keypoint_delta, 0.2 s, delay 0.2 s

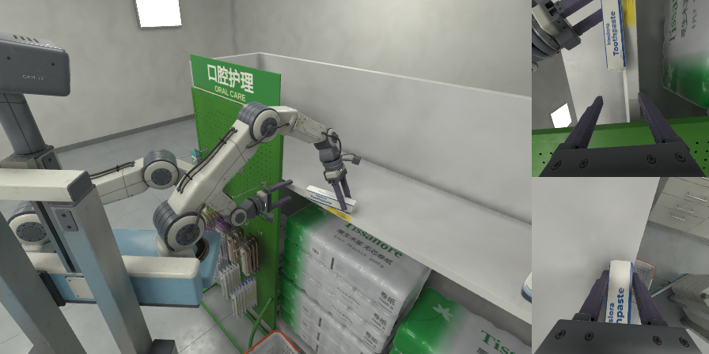R 288 601 811, 37 90 -24, -57 1 -82, 41. L 90 610 902, 79 1 61, 0 100 0, 65. Camera 627, 0 52 85, 100 -1 0

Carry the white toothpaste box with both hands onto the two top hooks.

R440500534495501494502500505 L500500500
